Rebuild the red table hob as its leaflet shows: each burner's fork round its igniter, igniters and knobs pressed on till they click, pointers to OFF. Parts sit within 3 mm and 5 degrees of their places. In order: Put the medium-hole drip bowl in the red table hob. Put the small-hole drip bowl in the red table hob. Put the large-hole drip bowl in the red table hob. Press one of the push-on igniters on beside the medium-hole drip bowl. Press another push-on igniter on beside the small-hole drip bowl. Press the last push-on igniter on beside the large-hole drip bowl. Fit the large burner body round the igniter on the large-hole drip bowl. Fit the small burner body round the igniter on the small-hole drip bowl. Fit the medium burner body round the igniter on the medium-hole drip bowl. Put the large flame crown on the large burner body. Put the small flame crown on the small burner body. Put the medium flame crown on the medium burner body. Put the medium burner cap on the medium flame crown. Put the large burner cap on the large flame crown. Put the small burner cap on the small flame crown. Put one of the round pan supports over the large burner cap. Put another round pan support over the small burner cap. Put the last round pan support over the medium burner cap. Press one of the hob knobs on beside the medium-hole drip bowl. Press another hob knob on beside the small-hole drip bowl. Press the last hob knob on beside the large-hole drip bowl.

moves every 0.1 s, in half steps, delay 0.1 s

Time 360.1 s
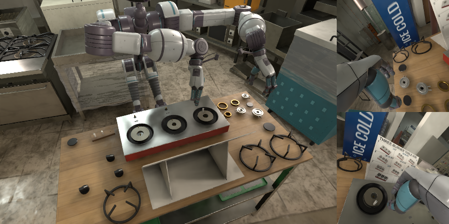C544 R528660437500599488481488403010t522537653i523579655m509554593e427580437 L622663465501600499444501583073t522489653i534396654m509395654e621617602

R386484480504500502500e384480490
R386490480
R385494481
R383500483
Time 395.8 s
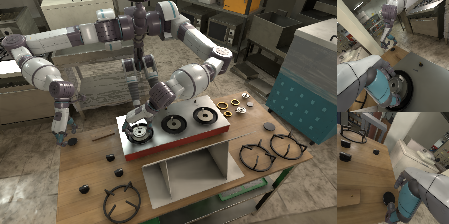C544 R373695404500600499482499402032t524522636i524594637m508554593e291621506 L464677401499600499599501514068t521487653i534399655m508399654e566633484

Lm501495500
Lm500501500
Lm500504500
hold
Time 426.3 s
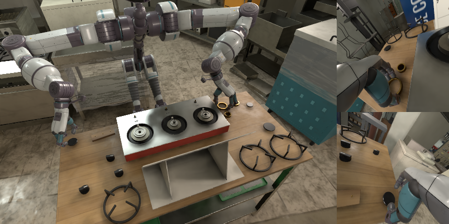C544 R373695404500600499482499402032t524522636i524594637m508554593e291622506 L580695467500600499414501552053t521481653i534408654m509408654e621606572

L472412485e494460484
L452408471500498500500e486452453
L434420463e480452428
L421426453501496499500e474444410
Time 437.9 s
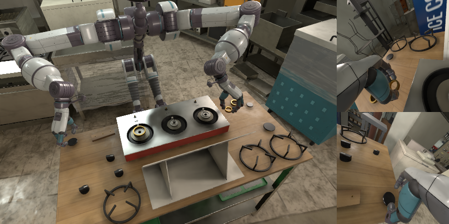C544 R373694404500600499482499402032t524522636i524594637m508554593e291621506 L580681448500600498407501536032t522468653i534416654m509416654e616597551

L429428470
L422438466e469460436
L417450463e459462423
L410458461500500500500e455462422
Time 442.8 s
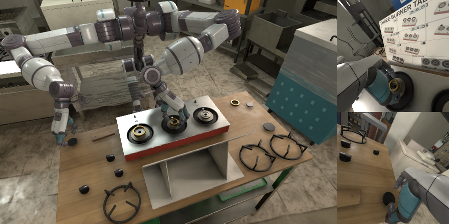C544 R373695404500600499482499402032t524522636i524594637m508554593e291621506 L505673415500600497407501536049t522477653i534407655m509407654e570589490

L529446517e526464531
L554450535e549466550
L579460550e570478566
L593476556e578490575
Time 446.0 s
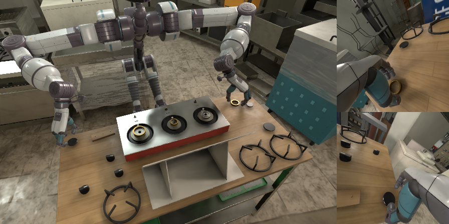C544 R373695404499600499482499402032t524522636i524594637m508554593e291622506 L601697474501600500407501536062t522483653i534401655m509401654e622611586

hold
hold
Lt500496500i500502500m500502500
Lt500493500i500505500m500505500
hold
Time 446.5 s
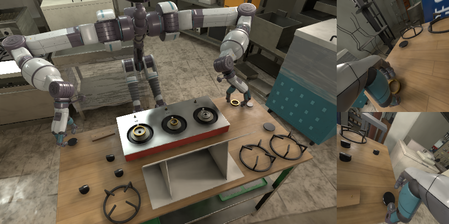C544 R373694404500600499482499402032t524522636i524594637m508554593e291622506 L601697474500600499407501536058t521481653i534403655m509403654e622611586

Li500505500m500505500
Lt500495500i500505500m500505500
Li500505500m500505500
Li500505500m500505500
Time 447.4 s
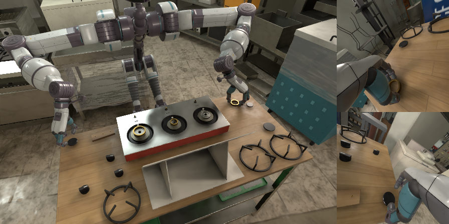C544 R373694404500600499482499402032t524522636i524594637m508554593e291622506 L601697474500600499407500536045t521478654i534414655m509412655e622611586

Lt501485497i499505498m499506498
Lt501487498i499505499
Lt501486498i499507499m500506498
hold
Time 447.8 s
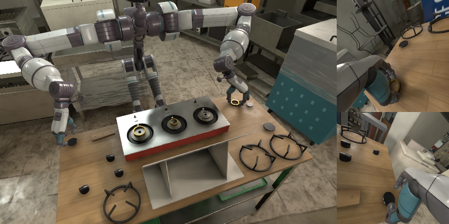C544 R373694404500600499482499402032t524522636i524594637m508554593e291622506 L600697474500600499407500536042t522476653i534414654m509413654e622611586

hold
L500486500
L499464499
L489438491
L475422479
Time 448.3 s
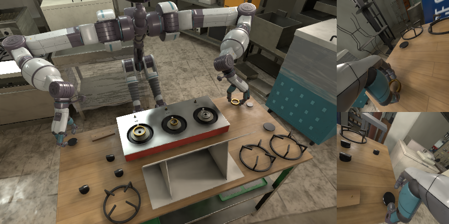C544 R373694404500600499482499402032t524522636i524594637m508554593e291622506 L600693474500600499407501536042t522476653i534414655m509413654e622610586

L457418466e496462455
L444424451
L433434442
L427446439
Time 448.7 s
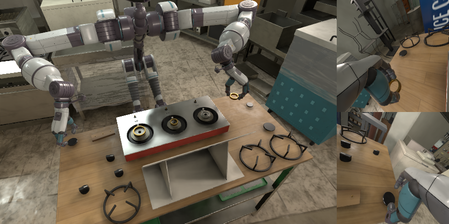C544 R373694404499600499482499402032t524522636i524594637m508554593e291622506 L591676466501600499407501536042t522476653i534414655m509413654e621602574

L425454436e480456402
L422462433e473454397
L421470432e467464394
R500504500 L418476432e463472395
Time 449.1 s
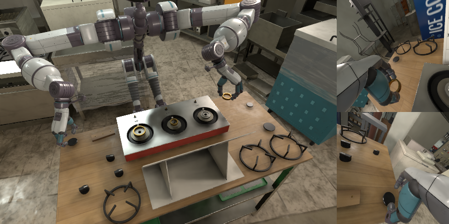C544 R373694404499600499482499402032t524522636i524594637m508554593e291622506 L575667453500600499407501536042t522476653i534414655m509413654e616594552

R500514500 L416484430499502499500e456476394
R499528501 L418494432e452478398
R500536500 L421504432e450490402
R500538500 L426514438t500487498e448496409
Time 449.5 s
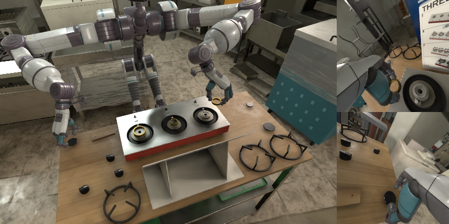C544 R373698404499600500482499402032t524522636i524594637m508554593e291621505 L557665438501600499407501536042t522476653i534414655m509413654e606590530

R499526499 L447526454
R499516501 L467532473
R501506501 L488522490
hold
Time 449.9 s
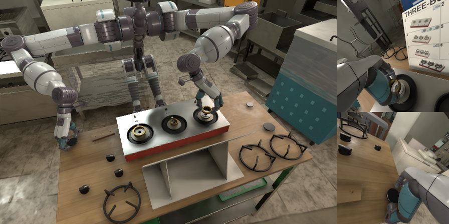C544 R373703404500600499482499402031t524522635i524594637m508554593e292621504 L547670429501600499407501536042t521476653i534414655m509413654e600592520

hold
Rt501500501
hold
L499504499
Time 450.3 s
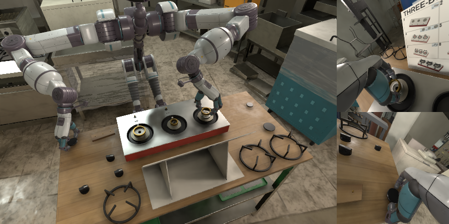C544 R373703404500600499482499402031t523522636i524594637m508554593e292621504 L547670429501600499407501536042t521476653i534414655m509413654e600592520

L499508499500500503500
Ri500500501 L499512499
L501512499
L501514499
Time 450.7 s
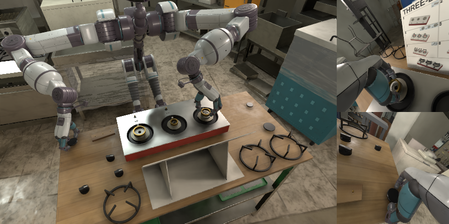C544 R373703404500600499482499402031t523522636i524594637m508554593e292621504 L547672429500600499407500536042t521476653i534414655m509413654e600593520

L500514500
Ri499500501 L500510500
hold
hold
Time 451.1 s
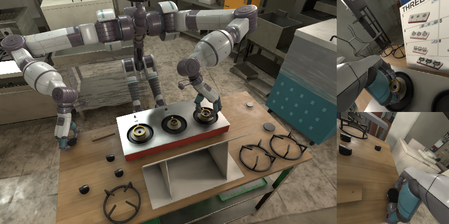C544 R373703404500600499482499402031t523522636i524594638m508554593e292621504 L547674429500600498407500536042t521476653i534414655m509413654e601594520

L499500499
Rt501502498i500498498 Lt500490499i500505499m500504499
Rt501505498i501495498 Lt500497500i500502500m500502500
R499508501t500505498i501495498 Lt500501500i500499500m500499500
Rt500499501i500500499
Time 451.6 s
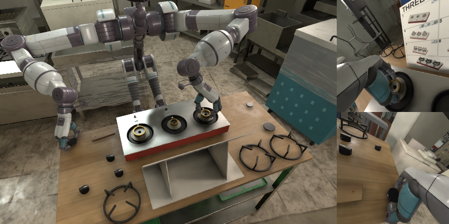C544 R373703404500600499482499402028t524525634i524591636m508554593e292621504 L547674429500600499407500536043t521477654i534414655m509413655e601594519

R500506500t500501501i500499500m500500499 L500502500i500499500m500499500
Rt500504500i500496499m500500496 Lt500501500i500499500m500499500
Rt500506500i501493499 L500500500t500503500i500497500m500497500
Rm500500496 L499492499t500506500i499491500m500492500
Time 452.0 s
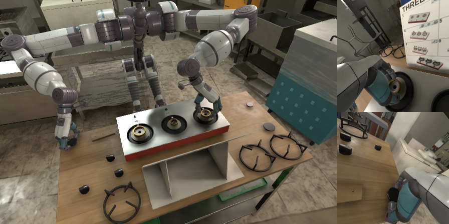C544 R373703404500600499482499402027t524525634i525591635m508554590e292621504 L547674429500600499407500536047t521479654i534411655m509410655e601594520

Rt501509497i501492498m500500496 L499482499m500492500
Ri501492498m500500496 L499476499t500502500i500494500e497482503
Rm501500496 L500474500t500499500
Rm501500496 L500474500
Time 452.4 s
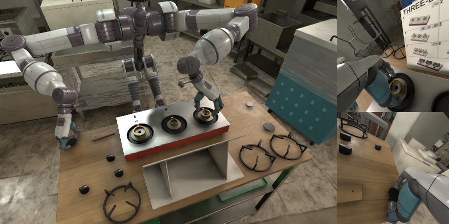C544 R373704404500600499482499402026t524526633i525590635m509554585e292621504 L547670429500600498407500537060t521483653i534403655m509403655e600592520

L500478500
Rm500500496
L500496497
hold
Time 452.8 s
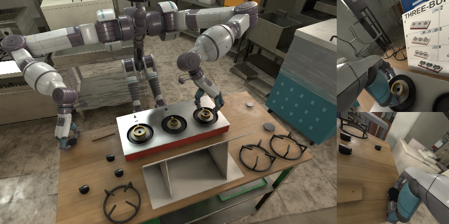C544 R373704404500600499482499402026t524526633i525590635m509554580e292621504 L547667429500600499407500536059t521482653i534403655m509403655e600591521

Rm500501498
hold
Lt500503501i498495501m499506498
Lt500513501i495485501m498525485
Lt501522500i493479500m498539461
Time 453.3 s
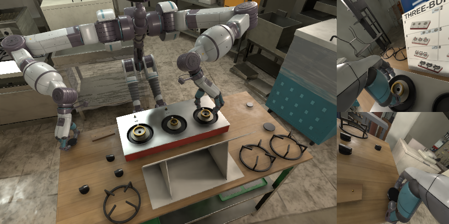C544 R373704404500600499482499402026t524526633i525590635m509555578e292621504 L547667429500600499407500536062t521487654i532396656m508413650e600591521

Lt501525498i491476497m500532451
Lt500519497i492484497m501516462
Li496491498m501502481
Lm501501490
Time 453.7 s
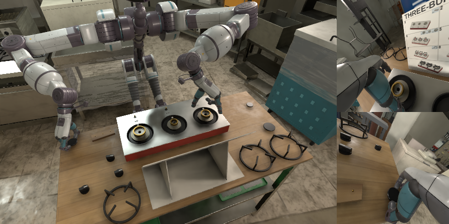C544 R373704404500600499482499402026t524526633i525590635m509555578e292621504 L547667429500600499407500536084t521512652i522371653m508445598e600591521

Lt500502500
Lm500501497
hold
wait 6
R499502501 L503500500t500496501i499501500
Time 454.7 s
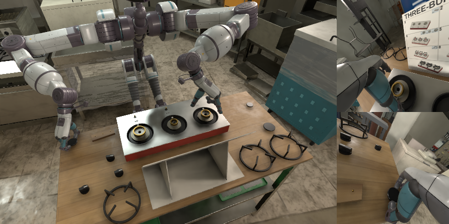C544 R373704404500600499482499402026t524526633i525590635m509555578e292621504 L547667429500600499407500536085t521514652i522372653m508446593e600591521

R499490501 L520492498t500491501i499504501
R501474501 L541486497t500489501i499506501
R510448502 L568488497t500489500i500507500e522496539
R522430504 L591494498t500490500i500507499e526502546
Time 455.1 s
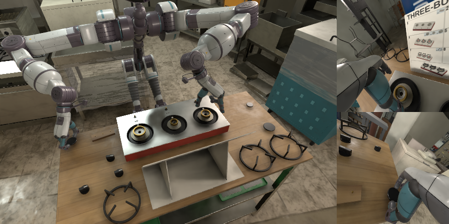C544 R373699404500600499482499402026t524526633i525590635m509555578e291621505 L555665428500600499407500537068t522502653i521382656m508446593e603590526

R545420507500502500500 L603500497t500489500i500506498e530506554
R569420510500504500500 L603508497500500497500t500490500i500507499
R586428511501506501500 L604510494t500490496i500508500
R596436512501506501500 L602512493t501490489i500510496e524518543
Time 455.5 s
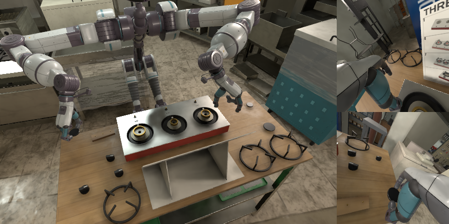C544 R386682406500600499479499402026t524526633i525590635m509555578e295617497 L576666428501600499407501537049t522488652i521392654m508446593e609593536

R601446515503506500500 L604514494t501493490i501510490e522514545
R605452517503506500500 L602516496t500501500i501505493e518516538
R607460516501506501500 L602520496t500500498i501503492e516518532
R610464516500506500500 L602524496497500497500t501495492i501505492e514518530
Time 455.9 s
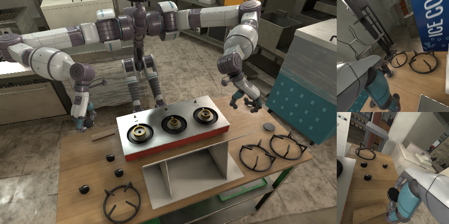C544 R407672410500600499475499403026t524526633i525590635m509555578e306607478 L598669427501600500407501536039t522484646i523402645m508446593e613596544

R610468516500506500500 L601528494t501497495i501502496e512516525
R610470516501506501500 L598534497t500499498i500499500
R610472516501506501500 L594538495
R611480517e602456422 L592550497
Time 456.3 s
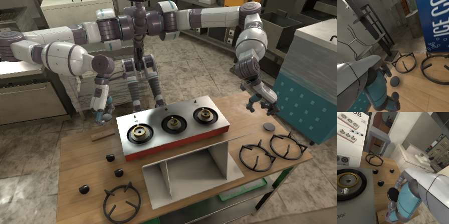C544 R430666413499600499470499405026t524526633i525590635m509555578e325596460 L619676426502600499407502536035t523480640i523404641m508446593e616601548

R611480517500504500500e609456429 L581558493497500497500e507524502
R610480516500506500500e616462434 L567564496e504524496
R610482516500506500500e618470440 L541560497e500522494
R611486517501506499500e618470448 L521552499
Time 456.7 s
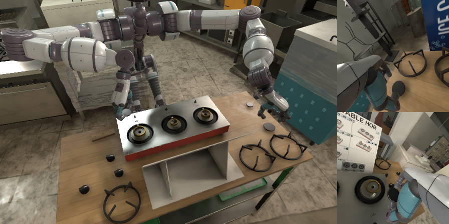C544 R454662417499600499466499406026t524526633i525590635m509555578e349588445 L634688425503600499407503536035t523480640i523404641m508446593e616606548

R612488519501506499500 L504530499
R611490517500506500500
R611492517500506500500
R611494517499506499500
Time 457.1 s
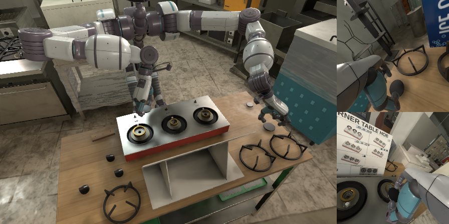C544 R477660420499600500462499408026t524526633i525590635m509555578e376585437 L635692425503600498407504536035t523480640i523404641m508446593e616607548

R611496517499506499500e624482484
R611498517500506500500e627454499
R613500516500506500500e630462505
R612502519499506499500e624488505
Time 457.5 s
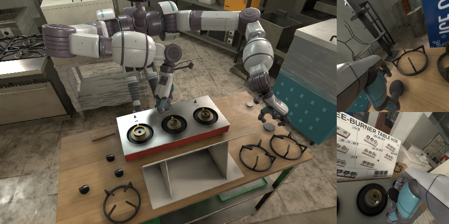C544 R501660424499600499457499410026t524526633i525590635m509555578e403578435 L635692425503600498407504536035t523480640i523404641m508446593e616607548

R611506517499506499500e616506505 L500500500
R610512516499506499500e617514509
R610518516499506499500e616520513
R608522517499506499500e612522519
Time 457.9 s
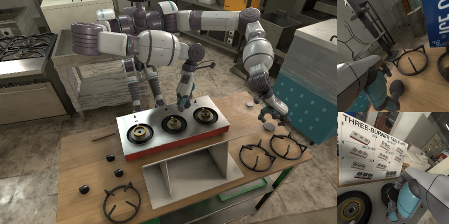C544 R525662428499600499453499412026t524526633i525590635m509555578e428581437 L634692425503600498407504536035t523480640i523404641m508446593e616607548

R603534517500506500500
R593542515499506499500
R566548510499504499500
R537546504
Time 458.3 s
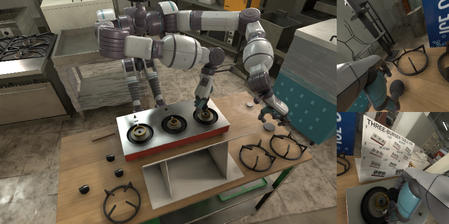C544 R544671431498600499449499414026t524526633i525590635m509555578e448588442 L635692425503600498407504536035t523480640i523404641m508446593e616607548

R511530500
R500510500
hold
hold
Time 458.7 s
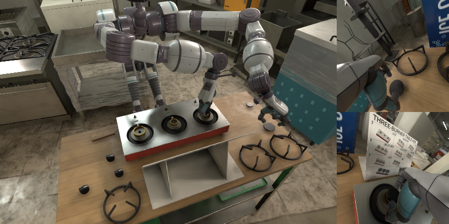C544 R545675431499600499449499414026t524526633i525590635m509555578e450591442 L634692425503600498407504536035t523480640i523404641m508446593e616607548

hold
hold
hold
L501500501
hold
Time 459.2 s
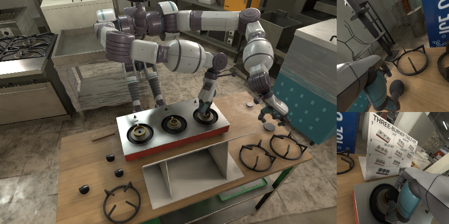C544 R545675431499600499449499414026t524526633i525590635m509555578e450591442 L635692425503600498407504536035t523480640i523404641m508446593e616607548

hold
hold
R501504501 L500514500
R503508500 L500528500
R503512500 L500540500
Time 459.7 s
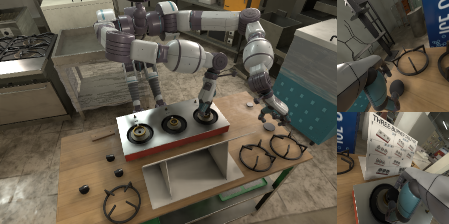C544 R545675431499600499449499414026t524526633i525590635m509555578e450591442 L635694425503600498407504536035t523480640i523404641m508446593e616609547

R501512501t501507499i501491497 L500540500
R500514500 L500528500
R500514500 L499516501
R500510500
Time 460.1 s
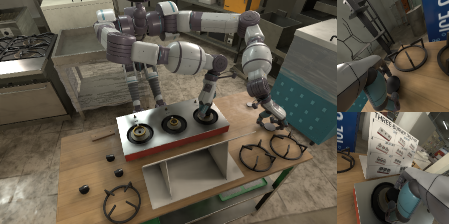C544 R546678431499600499449499414026t525526634i525590635m509555578e451593442 L635700425503600498407504536035t523480640i523403641m508446593e616611547

hold
R501502499 Lt500502501
Li500502500
hold
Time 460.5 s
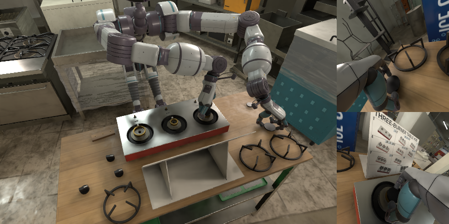C544 R546679431499600499449498414026t525526634i525590635m509555578e451593442 L635700425503600498407503536035t523480639i523403641m508446593e616611547

hold
Rt500504499i500496499 L500512500t501494499i501507499m500500499
R501498499t499500500i500499500 L500514500t501487497i502514497m500501496
R501496499t500499500i500501500 L501514501t502481496i503519495
R501496499 L501516501m500500496
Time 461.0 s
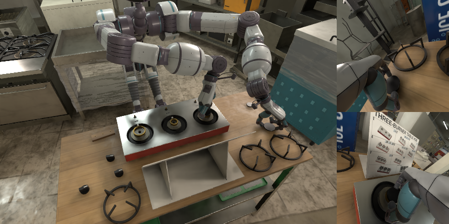C544 R546679431499600499449499414028t525525634i525591635m509555578e451593442 L635701425503600498407503536032t523478638i523405641m508447590e616611546

R501496499t500499500i500501500 Lm500500496
R501496499t500498500i500501500 Lm500500496
R501496499t499495505i499504505 Lm500500496
R501492499t499496505m500499505
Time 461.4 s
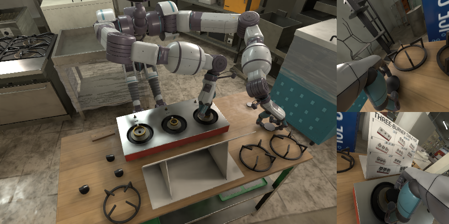C544 R546677431499600499449499414032t524522635i524593637m509555578e451592442 L634701425503600498407504536032t523478638i523405641m508446585e616612546

R501478499t498499503i499502503m500499507 Lm501500496
R501464499m500500507
R503464497m499500508 Lm500499497
R503472497t501500500m499500507
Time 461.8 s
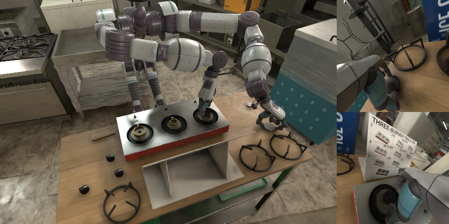C544 R545671431499600499449498414033t523521638i523596640m509554587e450589442 L634701425503600498407504536032t523478638i523405641m509446581e616612546

R501486499m500500505
Rm500500503 Lm500499498
hold
hold
hold
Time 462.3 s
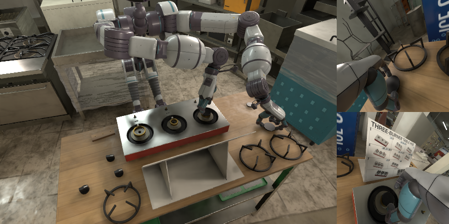C544 R545669432499600499449499414033t524521638i523596640m508554593e450588442 L634701425503600498407504536033t523478638i523405641m509444578e616612546

hold
R504504496
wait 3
Rt500499501i500501502
Rt501493507i499509509
Rt501482513i498521513
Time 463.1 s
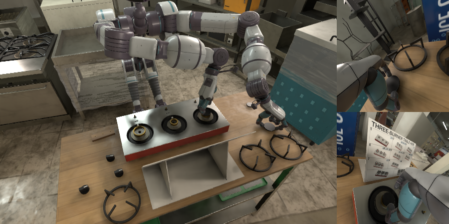C544 R546669431499600499449499414035t524520639i523597642m508554593e450588442 L634701425503600498407504536033t523478638i523405641m509444578e616612546

Rt496473512i498528509
Rt496475506i500522503
Rt500485500
Rt501494499
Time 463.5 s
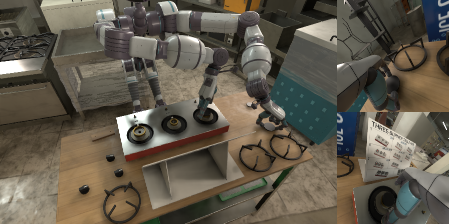C544 R546669431499600499449499414081t521490653i521629653m508554593e450588442 L634701425503600498407504536033t523478638i523405641m509444578e616612546

Rt500497499
hold
R493494495t500508501i500497501 L501506501e499494496
R478480491t500512502i500494502 L501494501
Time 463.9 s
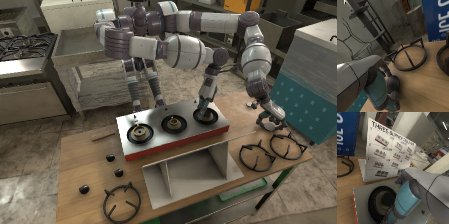C544 R545669431499600499449498414083t522488652i522629653m508554593e449588442 L635701425503600498407504536033t523478638i524405641m509444578e616611546

R450466484501498499500t500514501i500491502 L497472500
R422462477501492499500t499512500i499489501 L489446500
R403466472500488500500t499510500i499490500 L469426496t503486497i502513496m500500501e499468501
R395470469501488501500t500510500i500490500 L444410492e496462496
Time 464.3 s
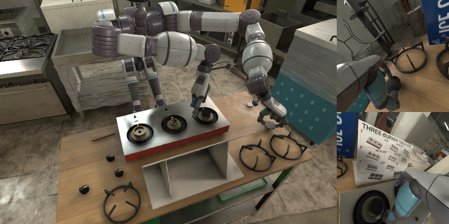C544 R531662426500600499454499411059t521505653i521615655m508554593e433582438 L632691425503600498407504536029t524475639i524408641m509444578e616607548

R394474470501490501500t500510500i500490500 L423416490t502485496i502515495e492462491
R394480470501490501500t500511500i500490500 L413430488e488466478
R395482469500490500500t500503500i500491500 L407442488e487472474
R395482469501490499500t500502500i500492500 L403448486e483470467
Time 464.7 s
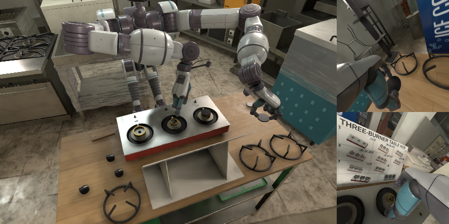C544 R509657420500600499461499408041t521516653i521603655m508554593e408578436 L615676423504600497407504536029t525475639i524408640m509444579e614600545

R394484470501488501500t500502500i500496500 L397452486e480472461
R392486469501488501500i500497500 L394458486e476474454
R394486467500490500500i500496500 L392464486503500503500e474476451
R395488469500490500500t500509499i501488499m500500497 L392468486e471478448
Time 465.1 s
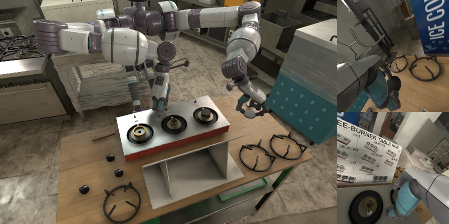C544 R486654413500600499469499405037t521518653i521597655m508554593e381577438 L593667420503600498407504536029t525475639i524408640m509444579e610595536

R394490470500490500500t500501500i500499500m500501500 L392470486e467478443
R394490470501490501500i500504500m500500501 L390472484e464474443
R392492469500490500500 L389476486e459478437
R392492469500488500500 L390478484e457480439
